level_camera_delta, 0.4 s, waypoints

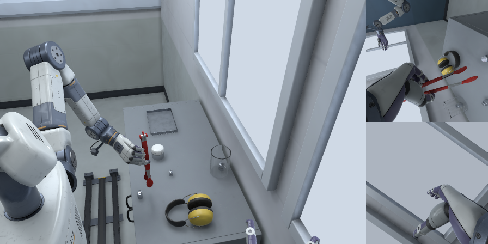R 183 510 338, 40 -17 90, 90 -12 -43, 96, tips 15 -12 123, 21 106 124, 4 106 125, -13 107 122, -28 104 102. L -146 836 892, 81 51 27, -31 -1 95, 17, tips 15 -22 125, 15 -64 126, 6 -43 72, -10 -41 63, -22 -40 58. Base. Camera 1953, 0 59 81, 100 0 0

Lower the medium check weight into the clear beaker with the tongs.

R500500500 L467513486499504502484t500495499i500505499m500500500l501500499 B500500500
